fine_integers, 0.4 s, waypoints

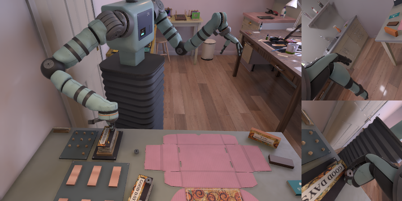R 69 -427 900, 0 1 -100, -50 87 1, 15, tips 13 25 104, 20 52 105, 6 54 105. L 525 183 1116, 0 0 -100, -100 0 0, 81, tips 13 10 103, 18 -89 104, 3 -90 105. Base. Camera 525 -971 1519, -34 75 -57, 92 40 -3
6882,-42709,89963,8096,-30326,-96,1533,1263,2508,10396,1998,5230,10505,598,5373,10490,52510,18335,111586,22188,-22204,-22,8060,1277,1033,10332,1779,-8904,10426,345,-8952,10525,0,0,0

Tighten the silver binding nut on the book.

6843,-42714,89915,-5767,-30942,-12,63,1386,3763,10010,1888,4612,10324,549,4695,10214,52474,18365,111583,22217,-22208,-18,8060,1277,1033,10332,1779,-8904,10426,345,-8952,10525,24,41,-1
